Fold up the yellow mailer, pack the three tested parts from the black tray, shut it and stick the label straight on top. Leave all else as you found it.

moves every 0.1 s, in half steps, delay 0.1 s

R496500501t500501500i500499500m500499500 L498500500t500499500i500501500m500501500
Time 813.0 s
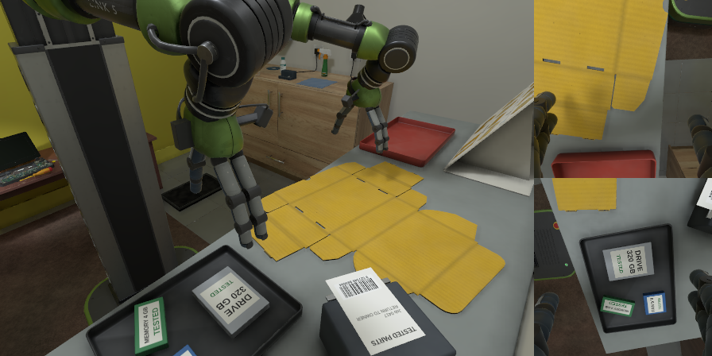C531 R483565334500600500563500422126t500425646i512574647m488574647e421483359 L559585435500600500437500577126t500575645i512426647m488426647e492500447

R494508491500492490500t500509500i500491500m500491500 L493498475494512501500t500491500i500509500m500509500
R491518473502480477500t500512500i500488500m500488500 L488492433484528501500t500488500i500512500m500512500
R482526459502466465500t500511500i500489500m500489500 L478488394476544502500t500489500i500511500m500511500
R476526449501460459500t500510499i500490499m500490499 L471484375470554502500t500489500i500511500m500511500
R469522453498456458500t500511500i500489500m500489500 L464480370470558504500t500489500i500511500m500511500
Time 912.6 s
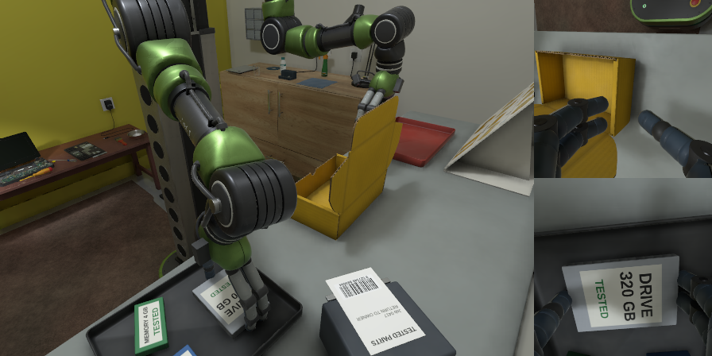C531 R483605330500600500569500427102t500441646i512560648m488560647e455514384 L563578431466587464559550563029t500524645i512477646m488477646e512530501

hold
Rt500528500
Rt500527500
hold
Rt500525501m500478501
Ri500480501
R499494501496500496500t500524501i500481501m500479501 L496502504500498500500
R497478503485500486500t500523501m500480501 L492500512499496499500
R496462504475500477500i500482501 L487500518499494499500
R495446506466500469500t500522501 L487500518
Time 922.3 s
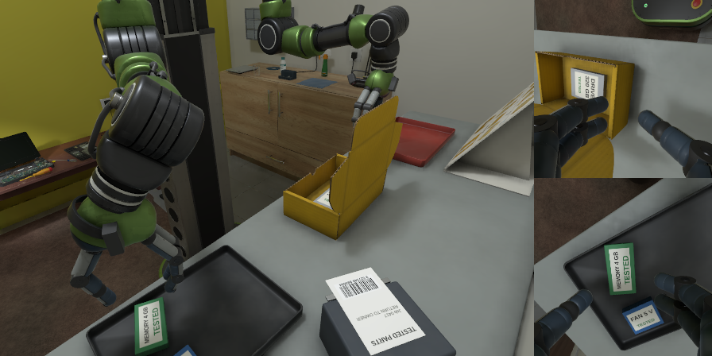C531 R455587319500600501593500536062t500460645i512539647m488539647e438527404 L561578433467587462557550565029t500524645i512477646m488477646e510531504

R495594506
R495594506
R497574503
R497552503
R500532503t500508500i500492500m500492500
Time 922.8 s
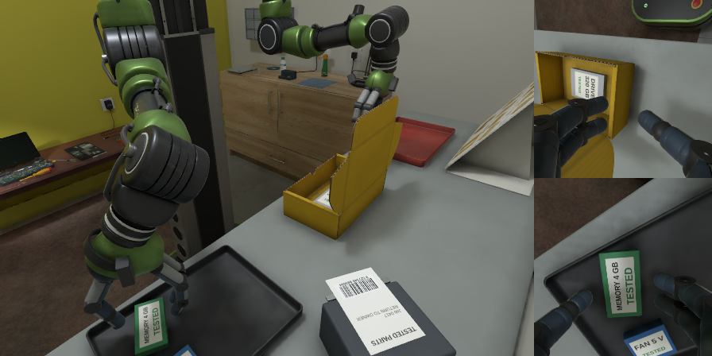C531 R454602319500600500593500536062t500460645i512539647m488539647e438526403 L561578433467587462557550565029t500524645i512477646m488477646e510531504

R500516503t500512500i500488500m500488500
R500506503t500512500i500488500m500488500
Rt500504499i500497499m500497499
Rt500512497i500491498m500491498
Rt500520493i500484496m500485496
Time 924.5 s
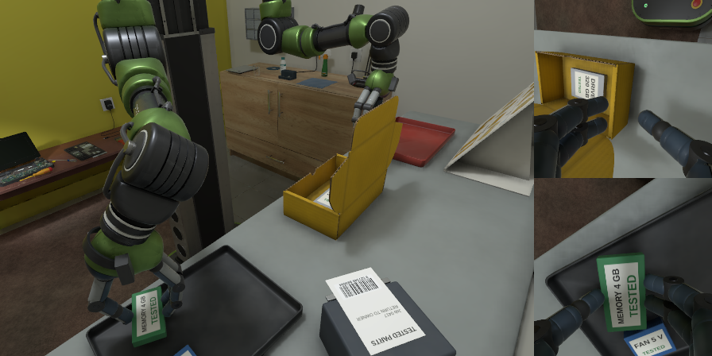C531 R454597319500600499593500536038t500473644i512528646m488528646e438527404 L561578433467587462557550565029t500524645i512477646m488477646e510531504

R559434557505484488500
R581464580509478484500
R590476588511474483500
R593480591512474481500
R595480592512472481500
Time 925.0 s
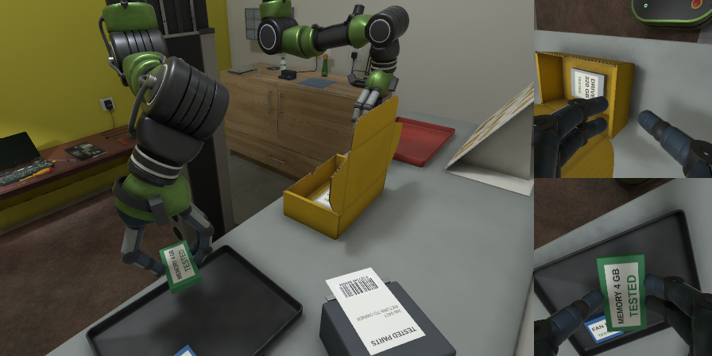C531 R469584333509599505587490549038t500473644i512528646m488528646e436529414 L562578433467587462557550565029t500524645i512477646m488477646e510531504

R593480591513472482500
R593482591513472482500
R593482591513472482500
R593480591513470482500
R593480591515470484500
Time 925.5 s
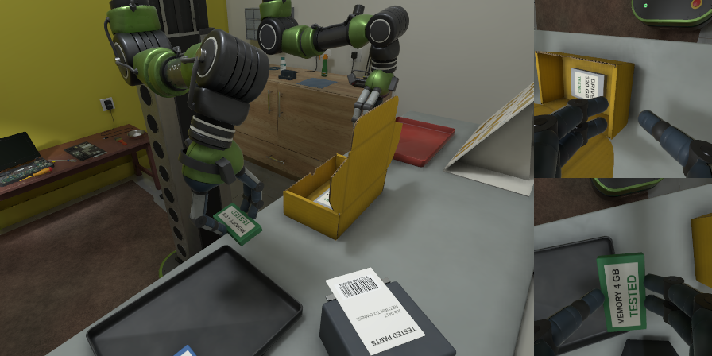C531 R489580351519597516573475563038t500473644i512528646m488528646e436530420 L562578433467587462557550565029t500524645i512477646m488477646e510531504

R593480591515470484500
R592486589511478488500
R590492588507488493500
R589498590
R587500588
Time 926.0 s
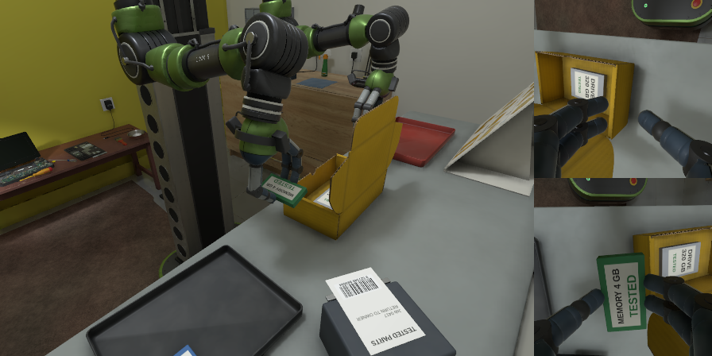C531 R508577369523594525562467571038t500473644i512528646m488528646e439530421 L562578433467587462557550565029t500524645i512477646m488477646e510531504

R586500590
R587500588
R589508587499500501500
R589518584497500503500
R590524582496500504500
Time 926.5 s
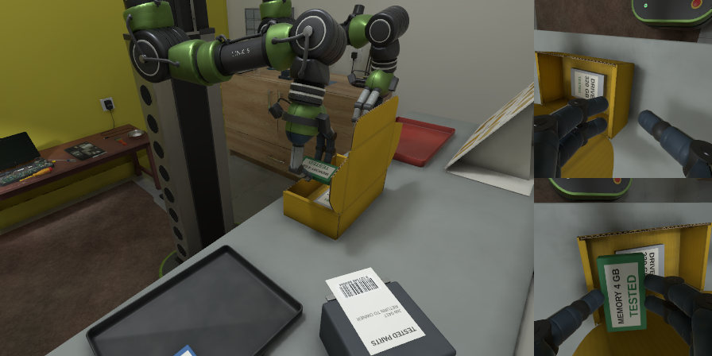C531 R527578386522595524562468571038t500473644i512528646m488528646e448528421 L562578433467587462557550565029t500524645i512477646m488477646e510531504

R584526577495500506500
R559518557
R531510531
hold
hold
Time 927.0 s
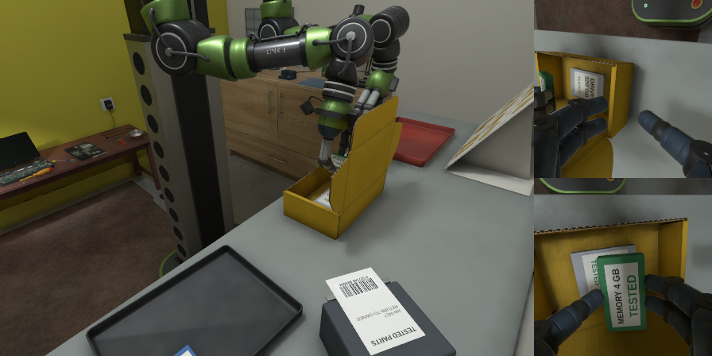C531 R539581396519596521563471572038t500473644i512528646m488528646e456526422 L562578433467587462557550565029t500524645i512477646m488477646e510531504

hold
hold
R499502501
R499506501497500500500
R500526503492500506500
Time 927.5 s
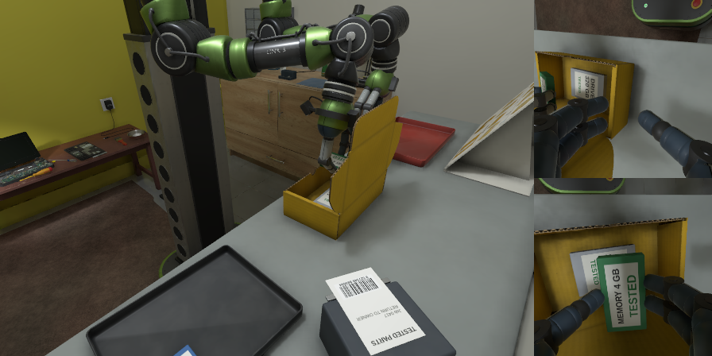C531 R539582396519596521563471572038t500473644i512528646m488528646e456526422 L562578433467587462557550565029t500524645i512477646m488477646e510531504

R500550503482500514500
R502570504475500521500
R502578504471500522500
R502576504473500521500
R502570504475500518500
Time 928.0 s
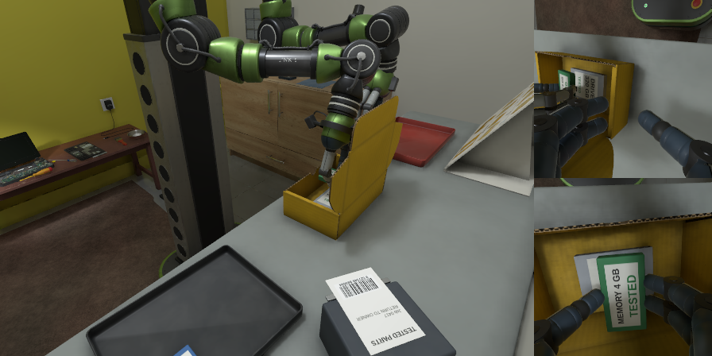C531 R539593396508599509566488574038t500473644i512528646m488528646e461524423 L562578433467587462557550565029t500524645i512477646m488477646e510531504

R500554503482500514500
R497540503t500512497i500489497m500489497
Rt500504499i500496499m500496499
R497510500t500499500i500501500m500501500
Rt500498500i500502500m500502500
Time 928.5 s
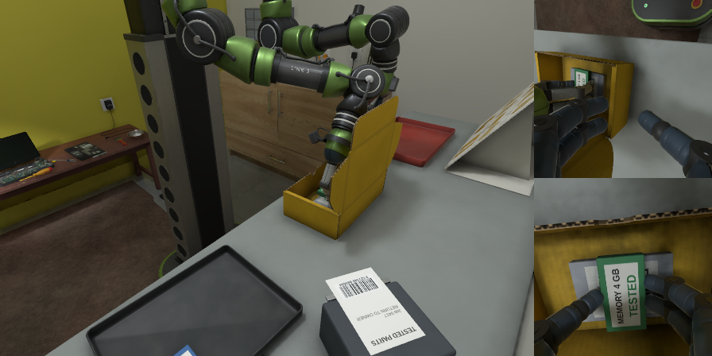C531 R539602397500600499566501575040t500472645i512529646m488529646e469521424 L562578433467587462557550565029t500524645i512477646m488477646e510531504

Rt500497500i500503500m500503500
Rt500496500i500504500m500504500
R499502501t500493500i500506500m500506500
hold
Rt500496501
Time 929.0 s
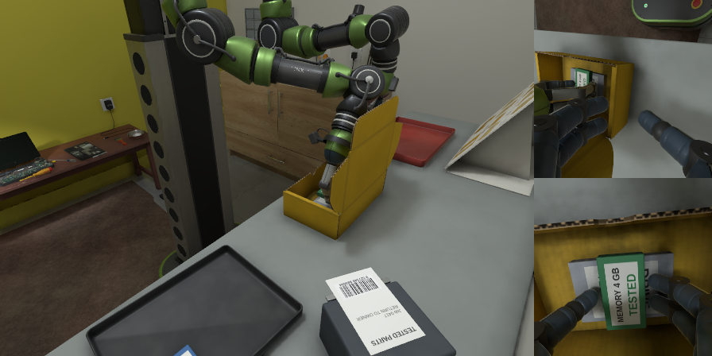C531 R539602397500600499566500575053t500465645i512535646m488535646e469521424 L562578433467587462557550565029t500524645i512477646m488477646e510531504

Rt500498501
R497496500501500499500
R497468500508500494500
R497438497514500488500
R496416496522500482500
R493412496526500478500
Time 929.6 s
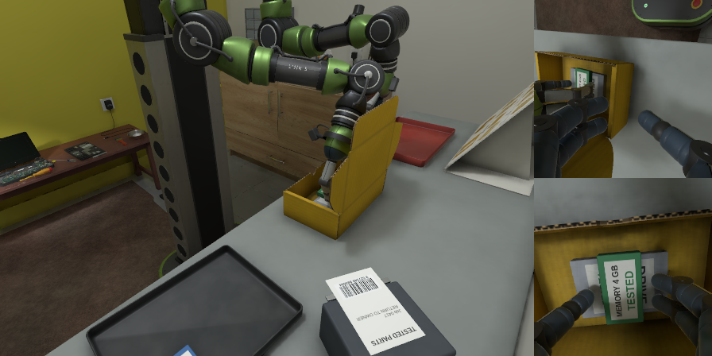C531 R539596397504600504566494575056t500463646i512536646m488536646e464523423 L562578433467587462557550565029t500524645i512477646m488477646e510531504

R493414496529500478500
R488418492527500476500t500496500i500504500m500504500
R468440470521500484500t500490500i500510500m500510500
R441466446512500490500
R420486427507500495500
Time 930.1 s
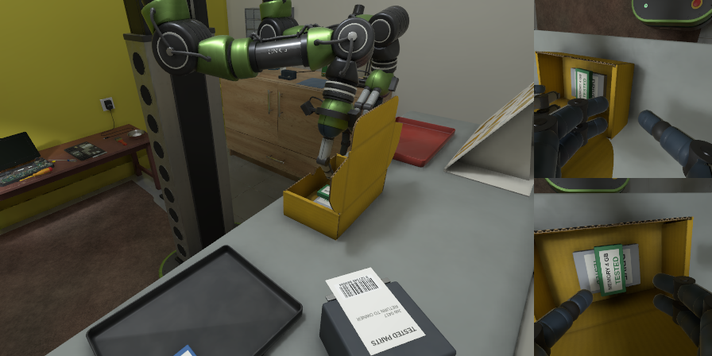C531 R537580394519596521563472572068t500457646i512542647m488542646e454527422 L562578433467587462557550565029t500524645i512477646m488477646e510531504

R410494418
R409496416503500497500
R409496416
R409496416503500497500
R409498416
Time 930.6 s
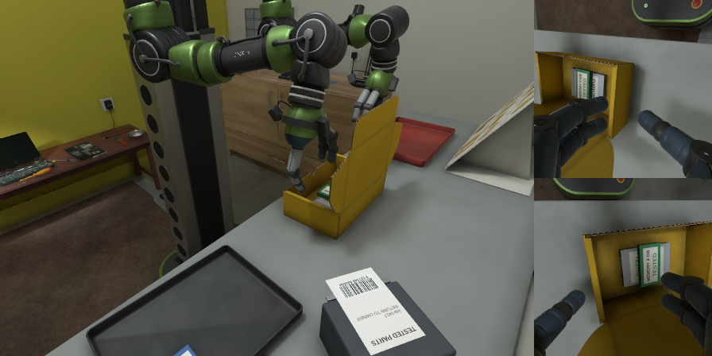C531 R519578378522595524563468571076t500453646i512546646m488546646e443529421 L562577433467587462557550565029t500524645i512477646m488477646e510531504

R409498416501500499500
R410498415
R417504405496504502500
R426510391489506506500
R433516381483510509500
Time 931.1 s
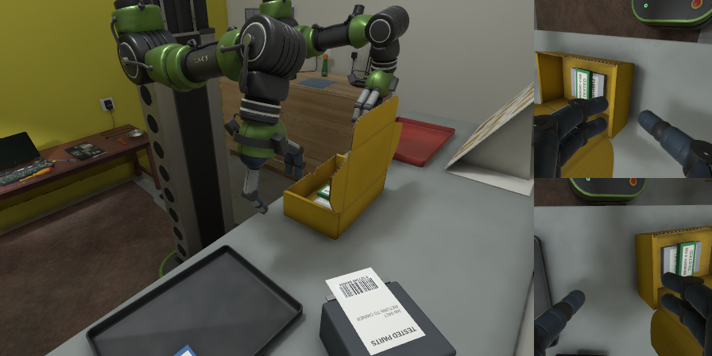C531 R502578362523594525562466571076t500453646i512546646m488546646e438530420 L562578433467587462557550565029t500524645i512477646m488477646e510531504

R437518377481510512500
R438518375481510515500
R438520375481508515500
R438518375484508515500
R438520375484506515500
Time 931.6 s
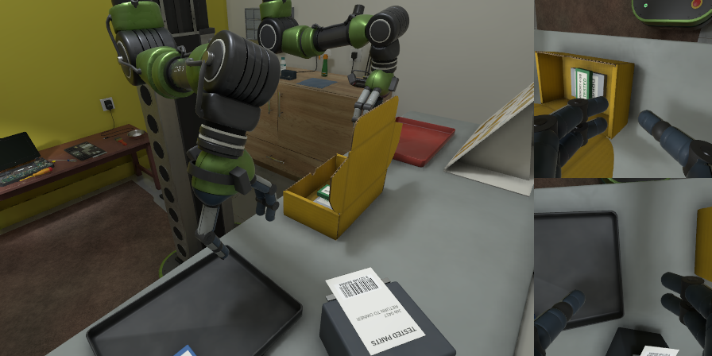C531 R487581335515598512569481569076t500453646i512546646m488546646e441528410 L562578433467587462557550565029t500524645i512477646m488477646e510531504

R438518375485506516500
R438520375484506518500
R438518375485504516500
R443518382487504518500
R458512415
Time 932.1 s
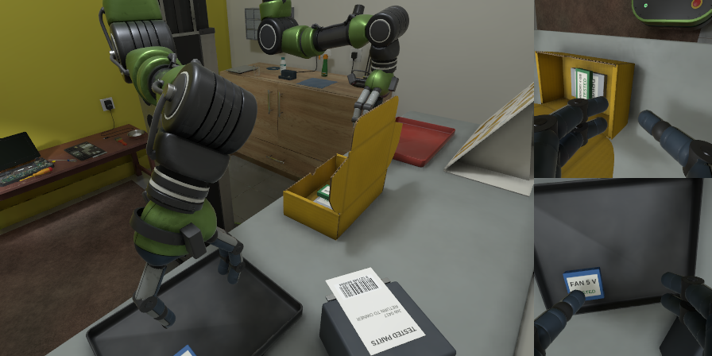C531 R474585309505600503573495568076t500453646i512546646m488546646e445522395 L562578433467587462557550565029t500524645i512477646m488477646e510531504

R478506453
R492502485
hold
hold
hold
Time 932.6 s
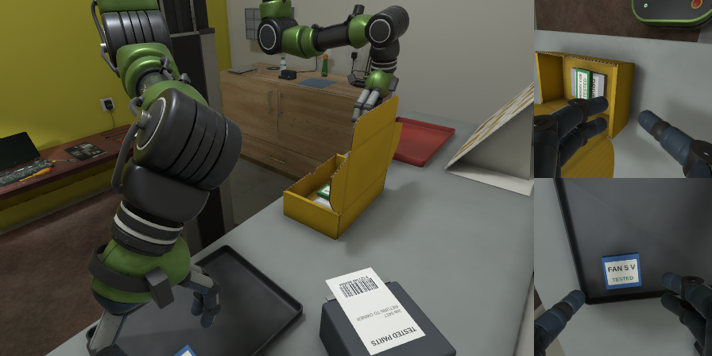C531 R469587301500600500574500567076t500453646i512546646m488546646e446520390 L561577433467587462557550565029t500524645i512477646m488477646e509531504

hold
R501544501499498501500
R500584500499496501500
R500602503
R500588503
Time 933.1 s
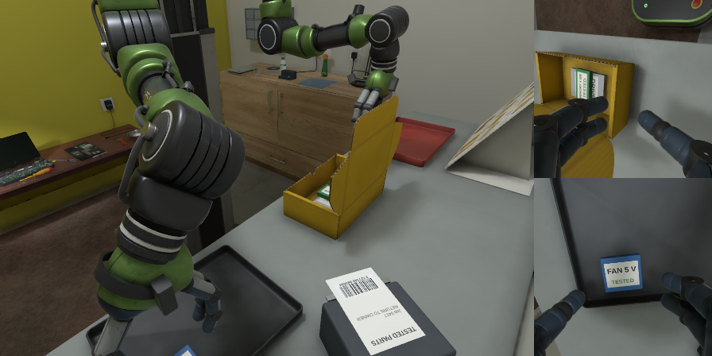C531 R469592301500600500574500568076t500453646i512546646m488546646e446519389 L561578433467587462557550565029t500524645i512477646m488477646e510531504

R500562503
R500542503t500504500i500496500m500495500
R500524503t500512500i500488500m500487500
R499510501i500488500
Rt500502500i500498500m500498500
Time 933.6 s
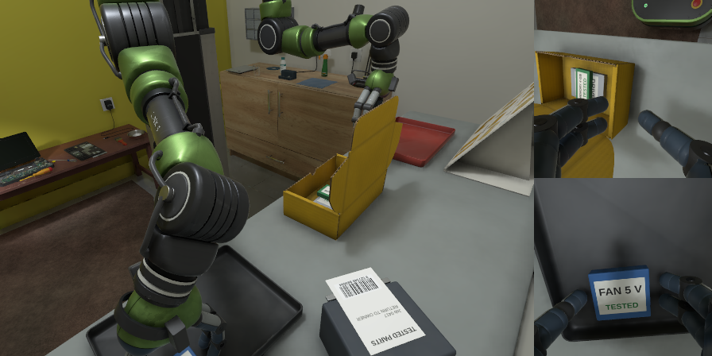C531 R470605301500600500573501568062t500460646i512539647m488538646e448517385 L561577433467587462557550565029t500524645i512477646m488477646e509531504

Rt500511498i500492499m500492499
Rt500520495i500485497m500485497
Rt500527492i500479496m500478496
Rt500522494i500481496m500480496
Rt500520495
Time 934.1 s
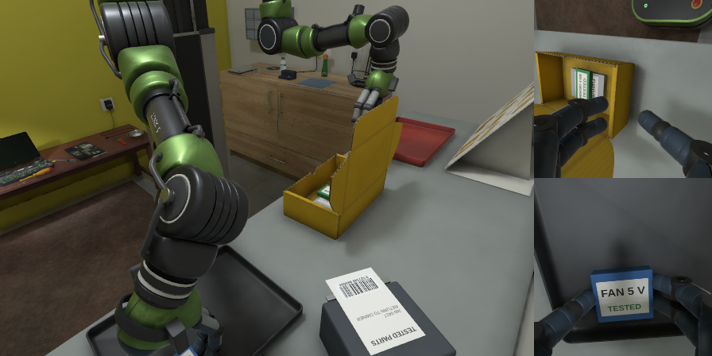C531 R469605301500600499573501568052t500466645i512535646m488535646e448517385 L561578433467587462557550565029t500524645i512477646m488477646e509531504

Rt500518496i500484497m500483497
Rt500516497i500485498m500484498
Rt500514498i500486498m500485498
Ri500487498m500486498
R500490503t500513498i500489498m500487498
R500470503i500490498m500489498
R499436501t500513498
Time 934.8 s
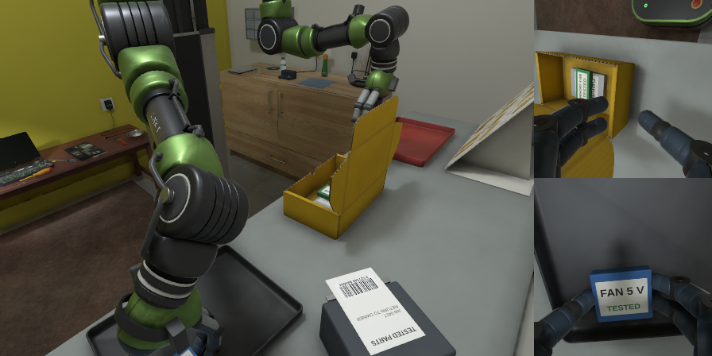C531 R469605301500600499573501568052t500465645i512534646m488534647e448517385 L561578433467587462557550565029t500524645i512477646m488477646e509531504

R499400501t500512498
R508394524503498497500
R530418562505498491500
R547452600509498487500
R558472621511498485500
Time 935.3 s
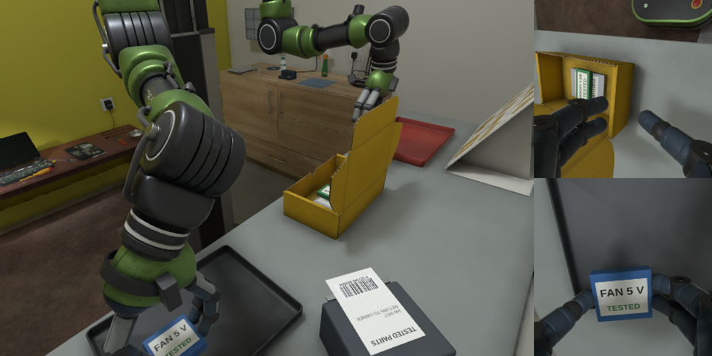C531 R472587305502600500573498569052t500465645i512534646m488534647e445523396 L561577433467587462557550565029t500524645i512477646m488477646e509531504

R561478629512496484500
R562480630515496484500
R562482630516496485500
R561482629516494485500
R561482629518492486500
